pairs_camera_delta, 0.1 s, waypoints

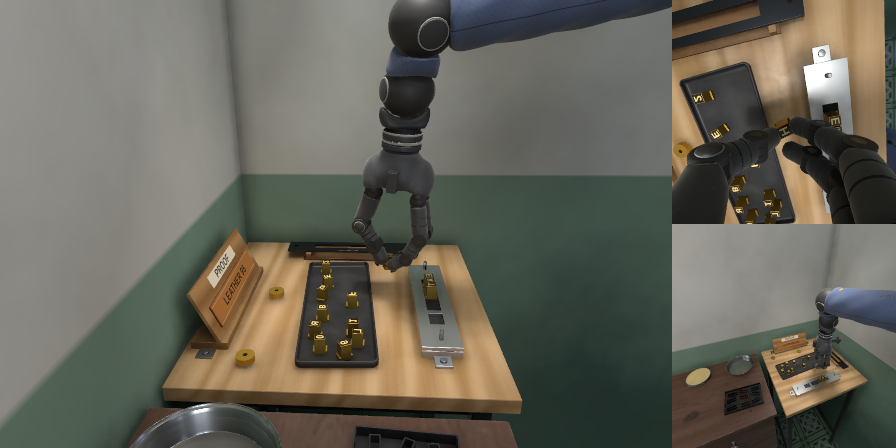R 89 51 784, -5 92 38, 95 17 -28, 5, tips 0 -15 177, 15 15 179, -15 9 177. Base. Camera 406, -1 -93 -36

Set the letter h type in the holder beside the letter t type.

position x=+58 y=+29 z=-54 rotation rx=-2.0 ry=+12.1 rz=+7.8 grip=-5 thumb thumb_x=+0 thumb_y=+4 thumb_z=-2 index index_x=+0 index_y=-6 index_z=-2 middle middle_x=+0 middle_y=+0 middle_z=+0 | base forward=+0 left=+0 turn_left=+0.0
